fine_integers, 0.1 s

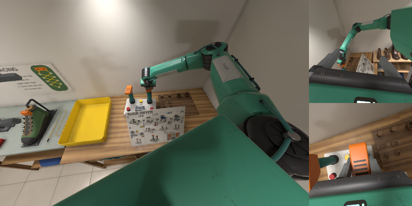R 701 -279 257, 35 -19 -92, -47 -88 0, 41. L 430 204 662, -10 -99 -11, -92 13 -37, 110. Base. Head -27 52. Camera 123 -33 856, 55 -28 -79, -46 -89 0
70076,-27933,25711,28889,-7206,6041,4141,43038,20445,66213,9746,-16062,13499,11000,0,0,0,-4725,9076

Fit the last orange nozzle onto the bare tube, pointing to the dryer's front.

70054,-27954,24115,28905,-7209,6054,3549,43025,20388,66207,9745,-16071,13502,11000,11,8,6,-4724,9073
